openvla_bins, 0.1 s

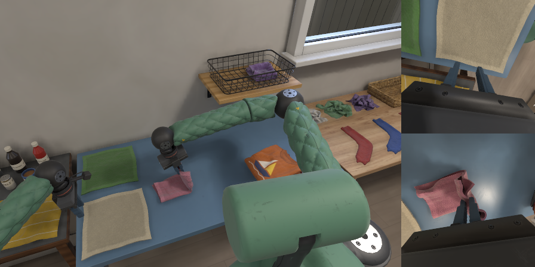R -89 158 1123, 25 67 70, 87 -47 15, 7. L -447 280 971, 14 73 67, 34 60 -72, 39. Base. Camera 1714, -1 -77 -64

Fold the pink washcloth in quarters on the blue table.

121 131 126 130 131 124 10 128 128 128 128 128 128 91 128 128 128
